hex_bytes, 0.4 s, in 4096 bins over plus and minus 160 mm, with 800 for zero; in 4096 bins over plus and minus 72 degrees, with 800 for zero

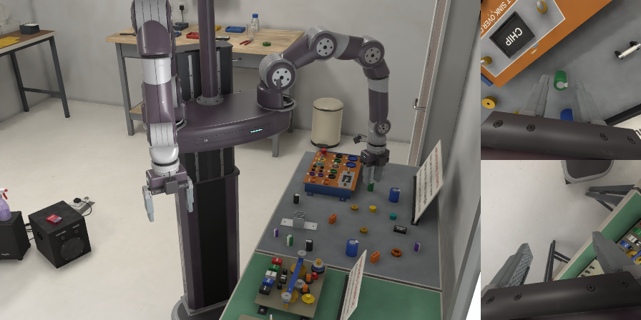R -195 693 1010, 0 100 0, 91 0 40, 94. L 476 890 1485, 0 100 0, 91 0 40, 38. Base. Camera 938, -1 47 88, 100 1 0

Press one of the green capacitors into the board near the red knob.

800800800800800800000804805929800800800997800800800
